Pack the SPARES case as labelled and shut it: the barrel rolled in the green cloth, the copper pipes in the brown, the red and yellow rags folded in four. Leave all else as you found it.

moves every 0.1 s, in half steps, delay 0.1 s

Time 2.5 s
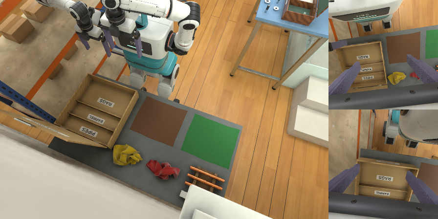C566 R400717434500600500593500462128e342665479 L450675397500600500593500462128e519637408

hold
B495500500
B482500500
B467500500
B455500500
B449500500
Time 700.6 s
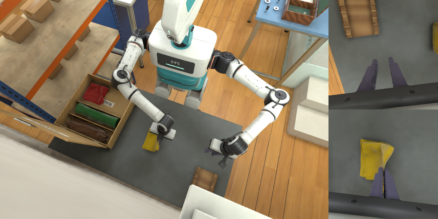C566 R484780323485599496593513467004e441697375 L553764301476597510409474534030e622701348

R476472512500502497500
R476474512499502496500
R475474513
R475474513500500497500
R475474513500502497500
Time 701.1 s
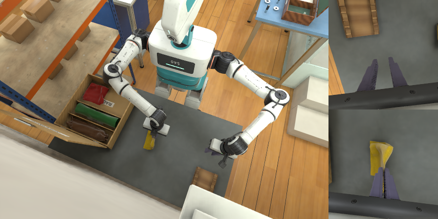C566 R477773326488599496594510466004e432692379 L553764301476597510409474534030e622701348

R475476513502502496500
R475476513502502496500
R473474514500502497500
R475476520499502496500
R475482527501502494500
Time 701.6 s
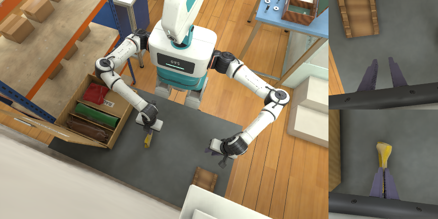C566 R470766330491600496593507465004e423688384 L553764301476597510409474534030e622701348

R475482530503502493500
R475480530501500492500
R476482529500500493500
R476484532501502494500e466490532
R479488539502502496500e465490534
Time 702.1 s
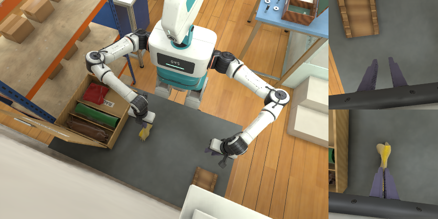C566 R463761339498600496593500464004e412687392 L553763301476597510409474534030e622701348

R480494548501502494500e462496539
R481500553501502494500
R482500554504502495500
R482498554504500495500
R482498554501500494500
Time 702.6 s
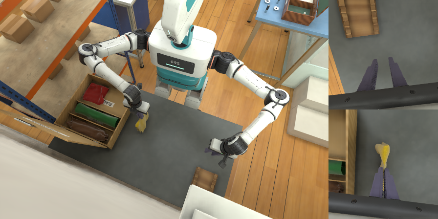C566 R458759352503600497592496462004e401686403 L553764301476597510409474534030e622701348

R481500553501502494500
R483500552502502496500
R481500546502500496500
R476502542499500496500
R475504540499500496500e472508554
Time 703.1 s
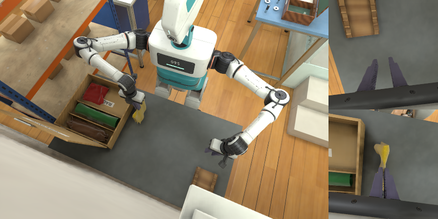C566 R453759366508600497592492462004e392688416 L553764301476597510409474534030e622701348

R476504539499500496500
R476502539499500496500
R477502536499500496500
R485502523
hold
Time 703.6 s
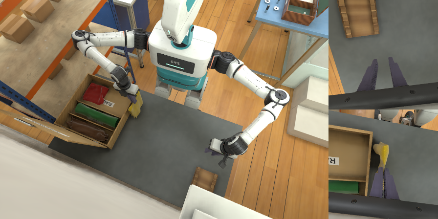C566 R447760376512599495591487462004e386692431 L553763301476597510409474534030e622701348

hold
hold
hold
hold
hold
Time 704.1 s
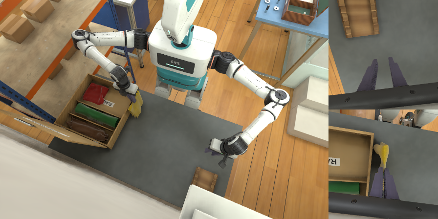C566 R447760377512599496592488462004e385692432 L553764301476597510409474534030e622701348

hold
hold
hold
hold
hold
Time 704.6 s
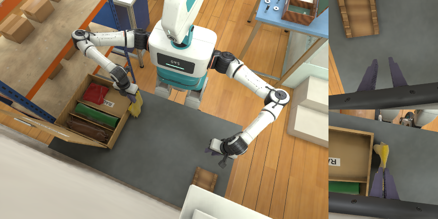C566 R447760377512599496592488462004e385692432 L553764301476597510409474534030e622701348

hold
hold
hold
hold
hold
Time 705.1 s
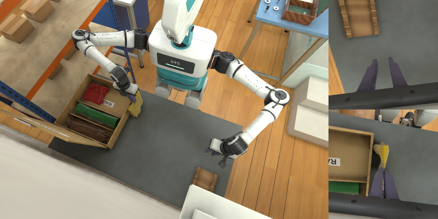C566 R447760377512599496592488462004e385692432 L553764301476597510409474534030e622701348

hold
hold
hold
hold
hold
